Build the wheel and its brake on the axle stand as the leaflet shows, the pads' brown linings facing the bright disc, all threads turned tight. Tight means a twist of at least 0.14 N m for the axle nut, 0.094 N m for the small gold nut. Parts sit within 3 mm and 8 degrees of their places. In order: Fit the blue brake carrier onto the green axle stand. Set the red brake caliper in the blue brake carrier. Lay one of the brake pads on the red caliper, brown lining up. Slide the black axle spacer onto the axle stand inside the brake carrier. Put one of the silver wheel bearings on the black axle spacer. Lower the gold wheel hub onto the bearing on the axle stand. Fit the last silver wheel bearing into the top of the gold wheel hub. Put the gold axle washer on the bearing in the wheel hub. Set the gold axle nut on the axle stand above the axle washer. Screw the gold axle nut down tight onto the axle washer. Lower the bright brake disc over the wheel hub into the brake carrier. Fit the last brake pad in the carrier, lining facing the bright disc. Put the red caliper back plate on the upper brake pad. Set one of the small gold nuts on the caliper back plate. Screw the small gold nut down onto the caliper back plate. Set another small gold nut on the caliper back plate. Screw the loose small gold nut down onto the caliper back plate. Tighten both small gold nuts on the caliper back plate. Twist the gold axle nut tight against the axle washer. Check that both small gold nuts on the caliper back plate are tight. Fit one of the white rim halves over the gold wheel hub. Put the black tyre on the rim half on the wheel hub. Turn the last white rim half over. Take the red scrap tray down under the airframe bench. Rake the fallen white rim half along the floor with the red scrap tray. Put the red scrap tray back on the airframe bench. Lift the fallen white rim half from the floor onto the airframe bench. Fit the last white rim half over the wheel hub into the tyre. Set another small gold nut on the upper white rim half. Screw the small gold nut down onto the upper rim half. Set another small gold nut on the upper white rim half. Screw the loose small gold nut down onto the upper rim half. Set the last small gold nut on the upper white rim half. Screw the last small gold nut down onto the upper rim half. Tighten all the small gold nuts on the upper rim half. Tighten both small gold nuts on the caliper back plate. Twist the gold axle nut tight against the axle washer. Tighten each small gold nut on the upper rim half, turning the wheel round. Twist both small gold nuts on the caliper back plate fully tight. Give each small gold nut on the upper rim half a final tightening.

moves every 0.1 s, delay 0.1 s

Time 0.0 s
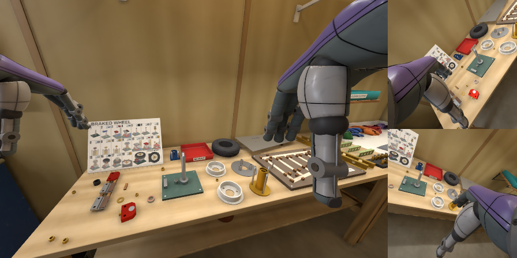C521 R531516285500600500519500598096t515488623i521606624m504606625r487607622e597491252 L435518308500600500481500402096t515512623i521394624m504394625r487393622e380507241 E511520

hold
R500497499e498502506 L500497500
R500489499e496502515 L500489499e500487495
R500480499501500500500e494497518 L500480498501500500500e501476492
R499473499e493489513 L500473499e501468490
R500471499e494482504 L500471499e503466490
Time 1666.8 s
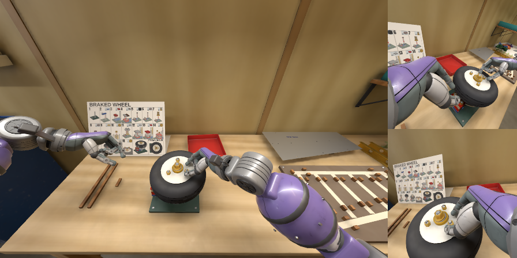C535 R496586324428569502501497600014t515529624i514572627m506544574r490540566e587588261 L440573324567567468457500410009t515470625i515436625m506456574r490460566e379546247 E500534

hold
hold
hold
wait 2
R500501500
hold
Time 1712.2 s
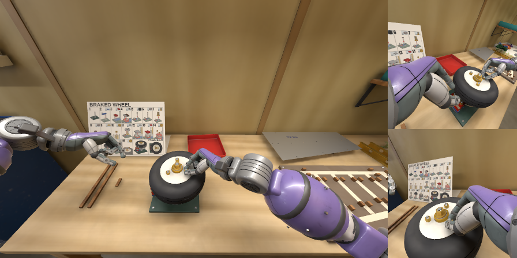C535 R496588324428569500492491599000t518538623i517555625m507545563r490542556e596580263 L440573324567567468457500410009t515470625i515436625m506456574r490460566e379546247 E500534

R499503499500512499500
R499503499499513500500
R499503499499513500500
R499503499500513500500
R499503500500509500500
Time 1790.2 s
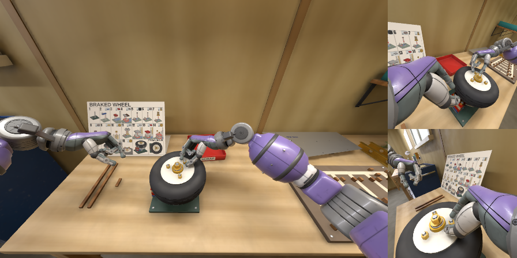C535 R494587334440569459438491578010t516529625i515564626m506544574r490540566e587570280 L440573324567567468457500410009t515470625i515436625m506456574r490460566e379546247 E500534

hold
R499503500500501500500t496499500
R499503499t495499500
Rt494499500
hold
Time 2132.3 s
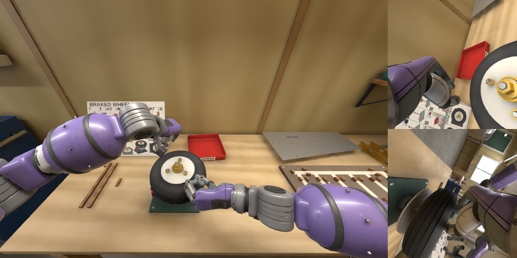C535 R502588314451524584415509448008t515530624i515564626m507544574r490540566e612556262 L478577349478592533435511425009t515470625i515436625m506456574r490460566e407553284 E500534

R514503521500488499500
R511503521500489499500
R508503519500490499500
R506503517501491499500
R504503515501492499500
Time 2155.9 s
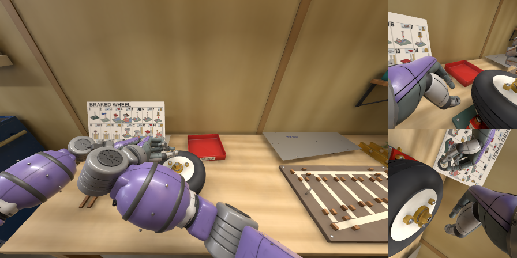C535 R484574334583538541449523583008t515531624i515563626m507543574r490541566e520578279 L454597348574566488471514405011t515472625i515436625m506456574r490460566e393567259 E500534

R503512532490514498500e484462517 L493513486491497483500
R503513528491512498500e484463513 L493514485491496483500
R502508517494507499500e490476508 L494513484491496483500
R501504506e497491503 L495514483491497482500
R500501501e501500501 L495512484492497483500
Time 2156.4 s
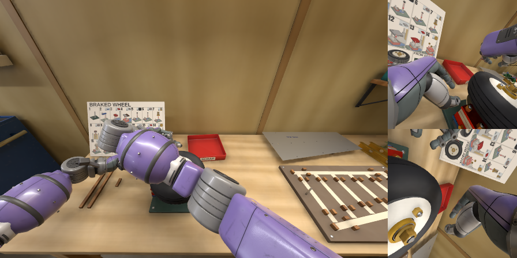C535 R486579348591538513471539587008t515531624i515563626m507543574r490541566e513561286 L451603340591539485481506402011t515472625i515436625m506456574r490460566e395575252 E500534

L495511485493497485500
L497508490495498491500
hold
hold
hold
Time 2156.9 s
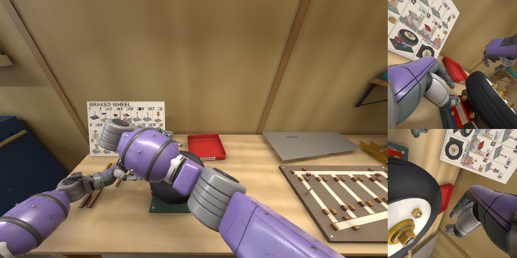C535 R486579348591539514470539587008t515531624i515563626m507543574r490541566e513560287 L449606334597517486486499401011t515472625i515436625m506456574r490460566e397580246 E500534

hold
R489503503501497504500e499497501
R478506506502493509500e499493503
R471509508502490512500e500492504
R470511509502489512500e501492504
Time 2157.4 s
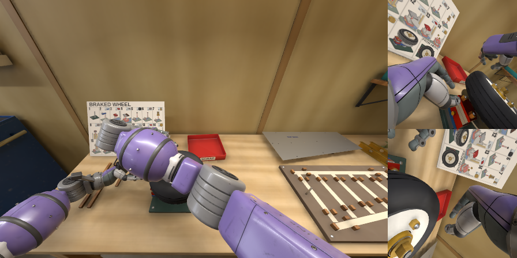C535 R480581350587546520462535586008t515531624i515563626m507543574r490541566e512559287 L449606334597518486486499401011t515472625i515436625m506456574r490460566e397580246 E500534

R472516508502490512500e502495504
R475518507501491511500e503496503
R480522506501492509500e503498503
R482523506501493508500e502498502
R485523505501494507500e501499501
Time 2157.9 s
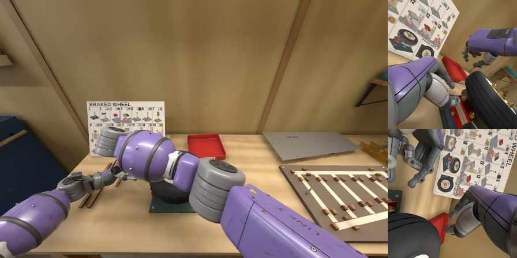C535 R466591354573559535443524579008t515531624i515563626m507543574r490541566e513556289 L449606334597518486486499401011t515472625i515436625m506456574r490460566e396580246 E500534

R487520504501495506500e500499500
R492513502501497504500
hold
hold
R500500500
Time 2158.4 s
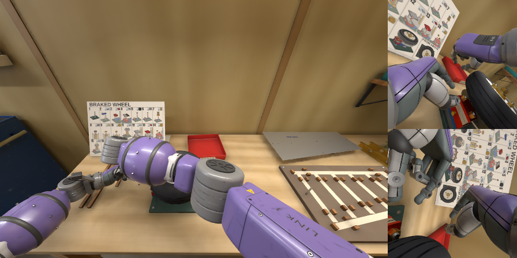C535 R461598356566563540437519576008t515531624i515563626m507543574r490541566e513556289 L449606334597518486486499401011t515472625i515436625m506456574r490460566e397580246 E500534

L502500500
L509501497500494500500
L516502494500488500500e500510474
L520502491500485500500
L520501492500485500500
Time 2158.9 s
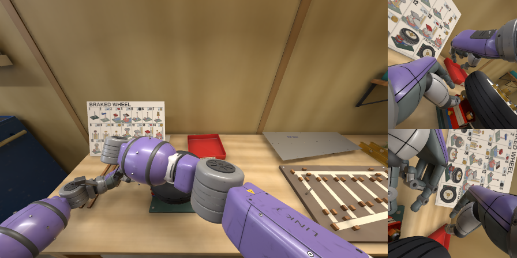C535 R461598356566564540437519576008t515531624i515563626m507543574r490541566e513556288 L454607333598518496496499400011t515472625i515436625m506456574r490460566e396581241 E500534

L517501496500489500500
L514502499500495499500
L512502500500498499500
L509502501
L505501500
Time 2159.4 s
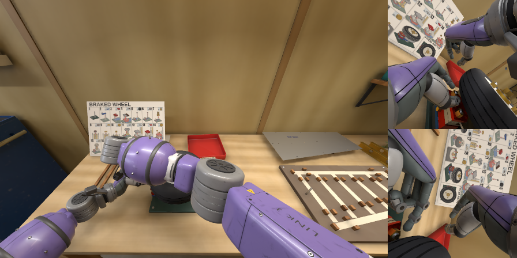C535 R461598356566564540437519576008t515531624i515563626m507543574r490541566e513556288 L461607332598517510510499400011t515472625i515436625m506456574r490460566e397585233 E500534

hold
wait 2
L500500501t500497500
Lt501492498i501506499m500500499r500500499
L501500501t500498499i500501500m500501500r500499500
Lt501494498i501506498m500500499r500500499
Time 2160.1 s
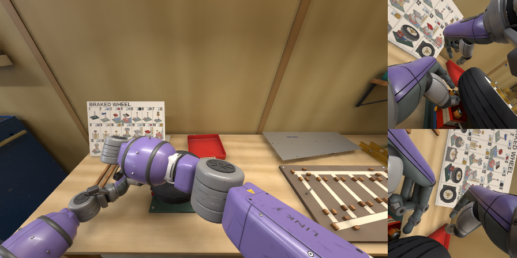C535 R461598356566564540437518576008t515531624i515563626m507543574r490541566e513556289 L462607332598517509510499400007t515468624i516437625m506456574r490460566e398585234 E500534

L500500501t499503501i499498501m500500501r500500501
Lt500503501
Li499497501
hold
Lt500497500i500503500
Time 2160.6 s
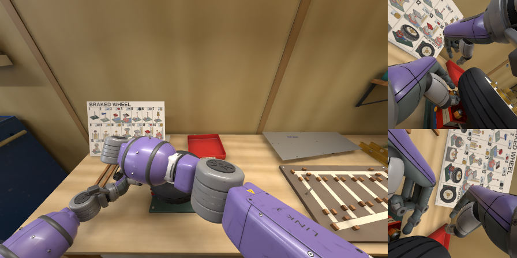C535 R461598356566564540437519576008t515531624i515563626m507543574r490541566e513556289 L462607333598517509510499400008t515470624i515437625m506456575r490460566e398585234 E500534

Lt500495500i501504500
Lt500495500i501505500
Lt500501500i501505500
Lt500501500i500505500
Lt500496499i500502499m500500499
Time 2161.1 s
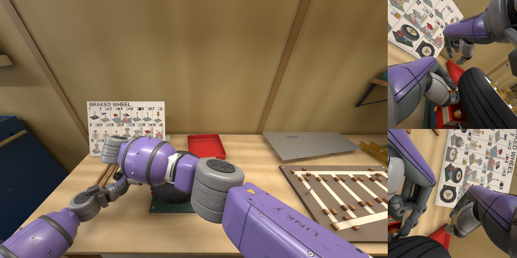C535 R461598356566564540437518576008t515531624i515563626m507543574r490541566e513556289 L462607333598517509510499400004t515468625i516442626m506456575r490460566e398585234 E500534

Lt501491498i501506498m500500498r500500498
Lt501487496i502509496m500500497r500500497
Lt501489497m500500497r500500497
Lm500500497r500500497
Lm500500497r500500497
Li501509497m500500497r500500497
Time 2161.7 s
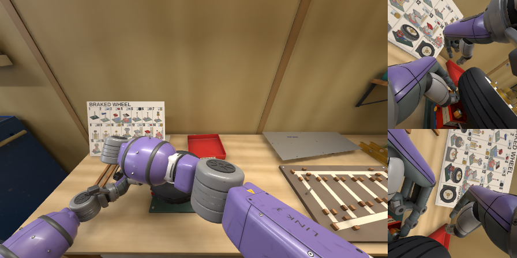C535 R461598356566564540437518576008t515531624i515563626m507543574r490541566e513556289 L462608333598517509510499400002t515466624i517443625m506456571r490460562e398585234 E500534

Lt501489497m500500497r500500497
Lt501492498i501507498
Lt500497499i500502499m500500501r500500501
Lt500501500i500499500
Lt500501500i500499500
Lt500502500i500498500
Lt500502500i500498500
Lt500502500i500498500
Lt500501500i499498500m500500502r500500502
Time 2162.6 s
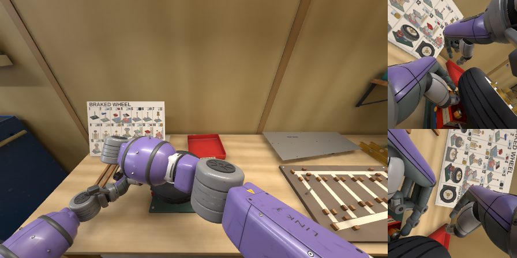C535 R461598356566564540437518576008t515531624i515563626m507543574r490541566e513556289 L462607333598517509510499400007t515470625i516440625m506456569r490460561e398585234 E500534

Li499498500r500500503
L500501500498500500500i499498500m500500502r500500504
L500501500496499500500m500500502
L500500500495499500500m500500502r500500502
L500500500495499499500i500499500m500500502
L500500500
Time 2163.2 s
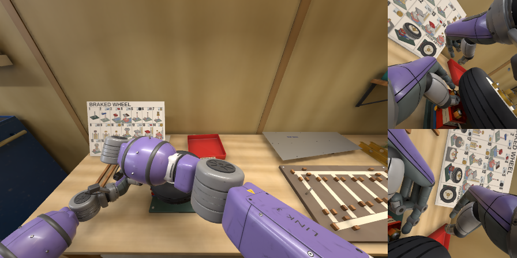C535 R461598356566564540437518576008t515531624i515563626m507543574r490541566e513556289 L462608333598518509511495401008t515470624i515437625m506456572r490460565e396583235 E500534

L500500500498500500500
Lm500500501
hold
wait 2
L500501499
hold
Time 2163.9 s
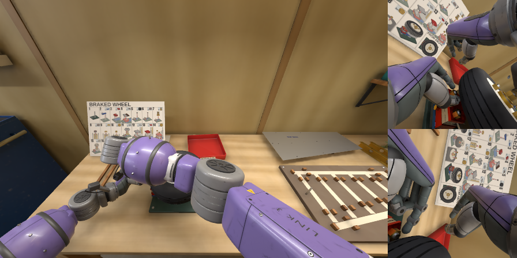C535 R461598356566564540437518576008t515531624i515563626m507543574r490541566e513556289 L462608333598518509511491401009t515470625i516437625m506456574r490460566e395582236 E500534

L500501499
hold
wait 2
Lt500494500i500504500
hold
Li500505500
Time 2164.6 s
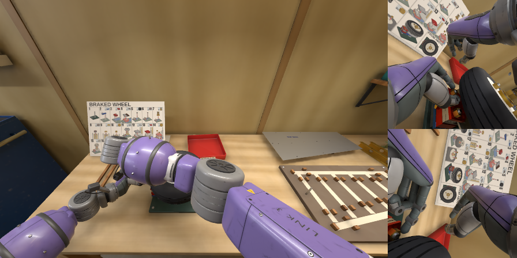C535 R461598356566564540437518576008t515531624i515563626m507543574r490541566e513556289 L462608332598518509511491401007t515469625i516437625m506456574r490460566e395582235 E500534

Lt500500499i501505500
Li501505500
Lt500495499i500503499
Lt501489498i501507497m500500497r500500498
Lt501487497i501509496r500500497
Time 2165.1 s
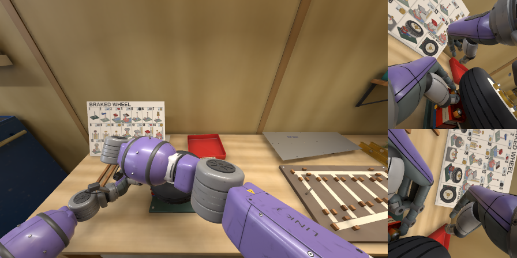C535 R461598356566564540437519576008t515531624i515563626m507543574r490541566e513556288 L462608332598518509511491401003t515467624i516441626m506456574r490460566e395582235 E500534

Lt501490497i501508497m500500497r500500497
Lt501494498i501505498m500500497r500500497
Lt501495499i501504499m500500497r500500497
Lm500500497r500499498
hold
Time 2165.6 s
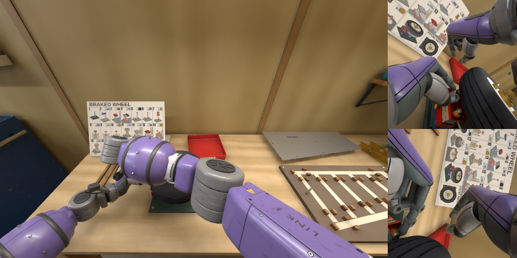C535 R461598356566564540437518576008t515531624i515563626m507543574r490541566e513556289 L462608332598518509511491401002t515465625i516441625m507456569r490460561e395582235 E500534

L500500500500501500500t501491497i501508497m500500498r500499499
L500500501500503500500t501490497i501509497m500500497r500499498
L500500502500506500500r500499497
L500500502500508500500m500500497
L501500502500510500500r500499498
L501500502500511500500m500499498
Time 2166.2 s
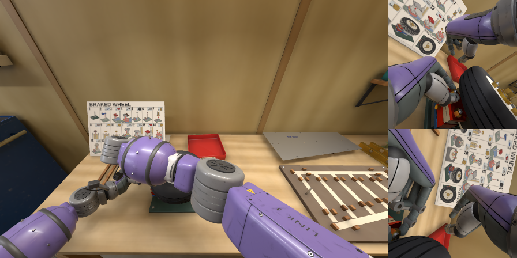C535 R461598356566564540437518576008t515531624i515563626m507543574r490541566e513556289 L462608332598518502503491400002t515465625i516441625m507456565r490458557e396582238 E500534

L501500502500510500500
L501500501500507500500
L501500501500504500500
L501500500500502500500
hold
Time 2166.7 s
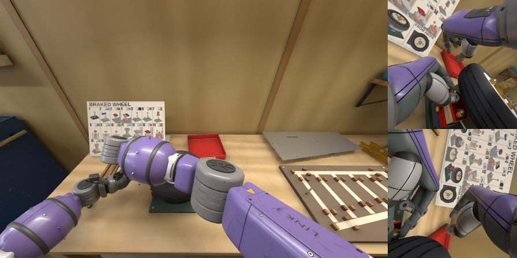C535 R461598356566564540437519576008t515531624i515563626m507543574r490541566e513556289 L463608333598517488489491401003t515465625i516442625m507455563r490457556e398582244 E500534

Lt501489497
Lt501487496i501510497
Lt502481493i502516494
Lt503474489i504523490
Lt504471487i505526488
Lt503479492i503519493
Lt502477491i502520491
Lt502485495i502513496m500500499r500500499
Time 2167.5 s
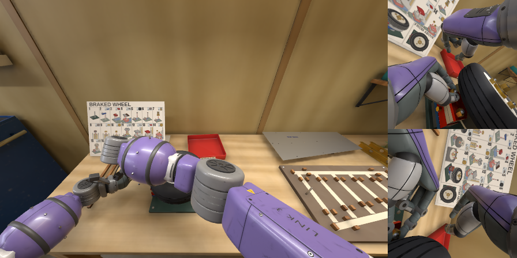C535 R461598356566564540437519576008t515531624i515563626m507543574r490541566e513556289 L463608333598517487489491401002t515465625i516442625m507455563r490457556e398582244 E500534

hold
L501500500500502500500t503481493i503516494
L501500500500503500500t503478492i503519492
L501500501500505500500t503480493i503518493
L501500501500507500500t503478491i504519492
L501500501500507500500t503479492i503517493
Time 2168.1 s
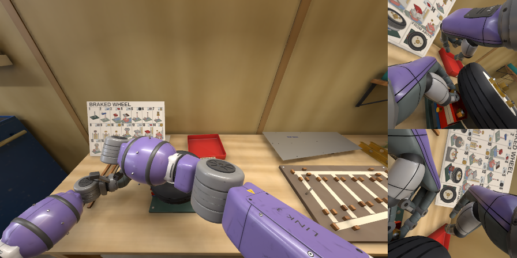C535 R461598356566564540437519576008t515531624i515563626m507543574r490541566e513556289 L463608333597517483484492402002t515465625i516442625m507455562r490457555e399582246 E500534

L501499501500506500500t502482494i501514495
L501499501500504500500t502480492i501518493
Lt502484494i502513495
L500500500
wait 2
Lt501492498i501507498
Lt500500501i500501500
Lt500501500i500499500
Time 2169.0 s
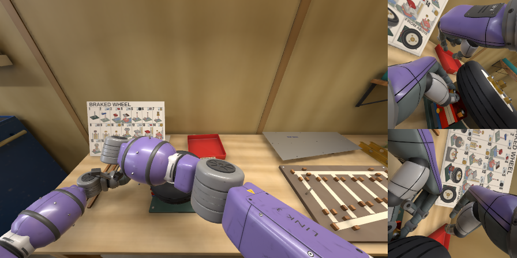C535 R461598356566564540437518576008t515531624i515563626m507543574r490541566e513556289 L463608333595517476477492403004t515466625i516441625m507455562r490457555e400582250 E500534

Lt500501500i500498500
Lt501502499i500498500
Li499498500
Lt500505500i499495500m500501504r500502504
Lt500504500r500501505
Lt500502500m500501507r500501505
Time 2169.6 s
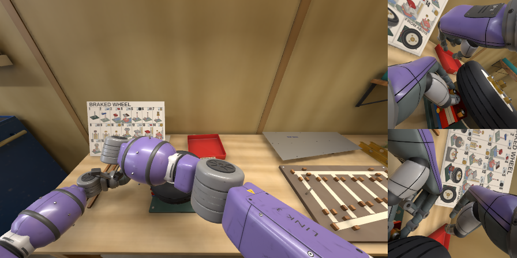C535 R461598356566564540437518576008t515531624i515563626m507543574r490541566e513556289 L463608333595517475477492403009t515470625i515437625m507455563r490458556e400582250 E500534

Lm500500504r500501506
Lm500502505r500501505
Li500501500m499501504r500501504
hold
L500499500m500500502
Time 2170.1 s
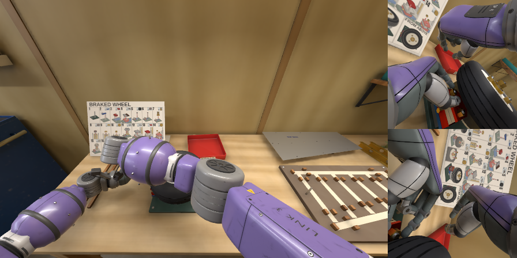C535 R461598356566564540437518576008t515531624i515563626m507543574r490541566e513556289 L463608333595517475477492403011t515472625i515434625m507458571r490460565e400582250 E500534

Lm500499502
hold
hold
L489498502
L480496503500498500500e493492500
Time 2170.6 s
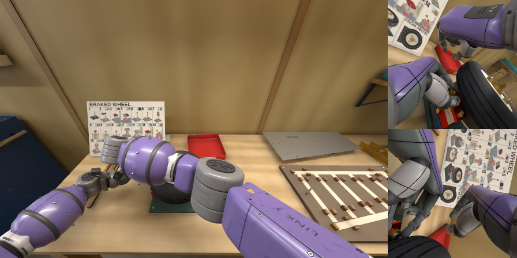C535 R461598356566564540437518576008t515531624i515563626m507543574r490541566e513556289 L463608333595517475476492403011t515472625i515435626m506457574r490460566e400582250 E500534

L480496497501492500500
L486497488502485500500
L493499482502481500500
L497499481502480501500
L499500481502480500500
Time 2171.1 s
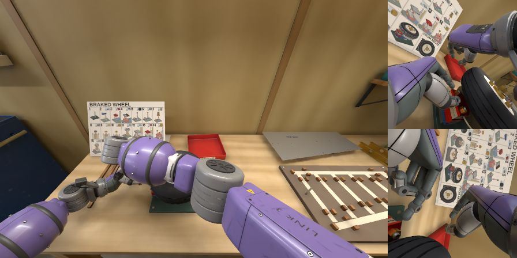C535 R461598356566564540437519576008t515531624i515563626m507543574r490541566e513556289 L455606330598518497498494400011t515472625i515435626m506457574r490460566e394580239 E500534

L500500481502481500500e502506456
L500500481502481500500
L500500481502481500500
L501500482502481500500
L502500483502480500500
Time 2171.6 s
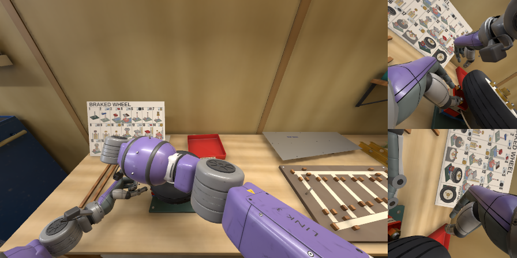C535 R461598356566564540437518576008t515531624i515563626m507543574r490541566e513556289 L455606321593519532533497406011t515472625i515435626m506457574r490460566e394581216 E500534

L504500488502480500500
L508501492501480500500
L511502496500480500500
L513502499500481500500e532521489
L513503503500486500500e532521495
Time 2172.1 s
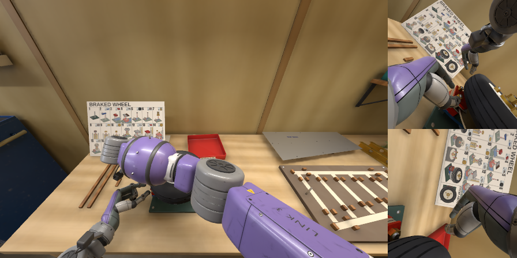C535 R461598356566564540437519576008t515531624i515563626m507543574r490541566e513556289 L457606317576518563564499423011t515472625i515435626m506457574r490460566e404587202 E500534

L513503506500491500500e524517502
L511502508e513511508
L509502508e507508509
L505501505e502504507
L502501502500500500500e500501503
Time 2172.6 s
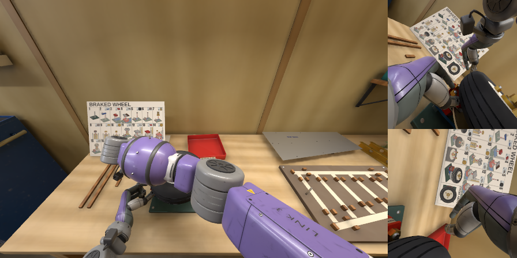C535 R461598356566564540437519576008t515531624i515563626m507543574r490541566e513556288 L463607320568518571572500431011t515472624i515435626m506457574r490460566e415595203 E500534

Le500499501
hold
hold
Lt500499500i500501500
L500500501t501495499i501505499
Lt501490497i501510497m500500497r500500498
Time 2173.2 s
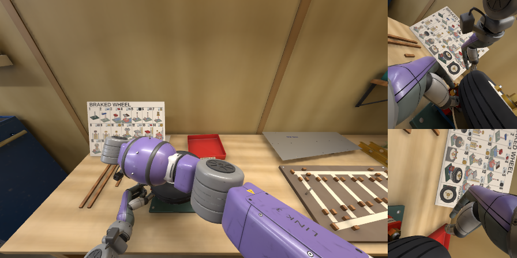C535 R461598356566564540437519576008t515531624i515563626m507543574r490541566e513556289 L463608321568518571572500431010t515471624i515435626m506457574r490460566e415595204 E500534

L500500501t502487496i502513496r500500497
Lt501491498i501508498m500500497r500500497
Lt500496499i500503499m500500497r500500497
Lm500500497r500500497
Lt500498500i500501500m500500497r500500497
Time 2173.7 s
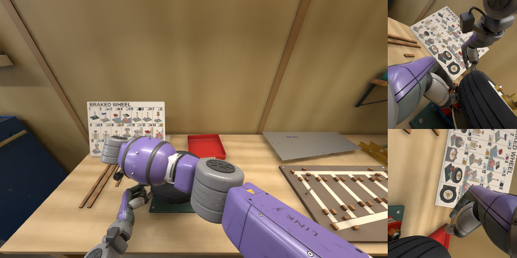C535 R461598356566564540437518576008t515531624i515563626m507543574r490541566e513556289 L463608321568518571572500431002t515466623i516441624m506456569r490460562e415595204 E500534

Lm500500497
Lt501495499i501503499m500500497r500499498
Lt501494498i501504499m500500497r500499498
Lt501492498i501506499r500499498
Lt501492498m500499498r500499498
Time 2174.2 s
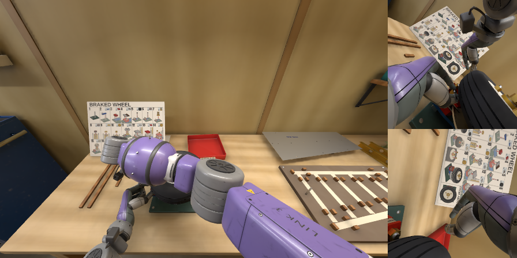C535 R461598356566564540437518576008t515531624i515563626m507543574r490541566e513556289 L463608321568518571572500431002t515466624i516441624m507456564r490459558e415595204 E500534

Li501506498
Lt501491498i501507498m500499499r500499499
Lt501488497i501509497
L500500501500501500500t502481494i502516494
L500500501500503500500t502479492i503519492
L500501502500506500500t503478492i504520492
L500501503500508499500r500499500
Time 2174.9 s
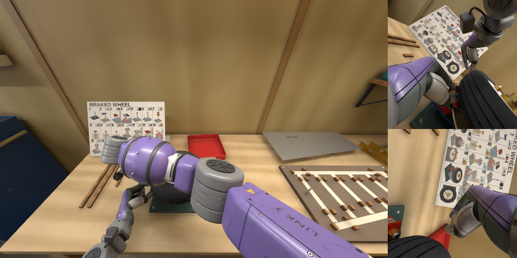C535 R461598356566564540437518576008t515531624i515563626m507543574r490541566e513556289 L463608321570518569570500429001t515465624i516442625m507455563r490458556e414595205 E500534

L500500502500507499500
L499501501500505500500t503479491
L500500501t502480492
L500500501
hold
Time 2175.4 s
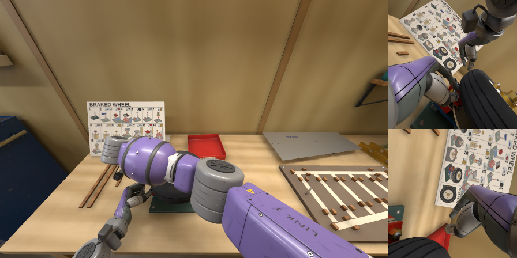C535 R461598356566564540437518576008t515531624i515563626m507543574r490541566e513556289 L463608322576518563564499423000t516463624i524447624m507455563r490457556e409592207 E500534

hold
Lt501489496i496509496
Lt500499500i500500501
Lt500501500i501499500
Lt501502500i502499500
Li501498499
Lt500503500i500497500m500500501
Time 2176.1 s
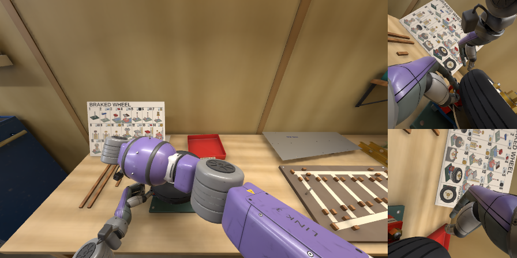C535 R461598356566564540437519576008t515531624i515563626m507543574r490541566e513556288 L463608322576518563564499423001t516466624i525445625m507455563r490457556e409592207 E500534

Lt499505500i497493501m500501505r500502504
Lt500504500i497492501
Lt500502500i497495501r500501504
Li498500500
Li499502500
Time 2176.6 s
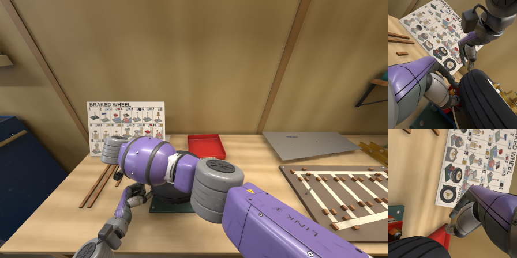C535 R461598356566564540437518576008t515531624i515563626m507543574r490541566e513556289 L463608322576518563564499423009t515470624i522437625m507456568r490458560e409592207 E500534

hold
hold
L500500500500499500500t500503500i498496500m500500503r500501502
L500500500500497500500i497495500m500500505r500501504
L500500499500494500500i496495500r500501504
L501500499500492500500m500500503
